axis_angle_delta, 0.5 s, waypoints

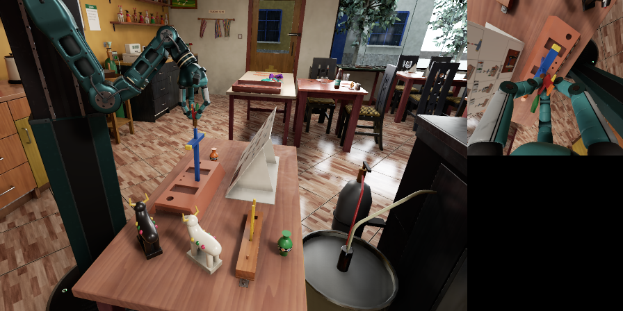R 203 359 303, 9 -4 -99, -70 -71 -4, 2, tips 0 -13 152, 7 4 151, -5 3 151. Base. Camera 980 38 558, -76 48 -44, 52 86 3

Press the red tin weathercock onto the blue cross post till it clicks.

position: 0.0 0.0 -0.7; gripper: 0.0; thumb: 0.0 0.7 -0.3; index: -1.0 -0.6 -0.6; middle: 1.0 -0.6 -0.6
base: 0.0 0.0 0.0
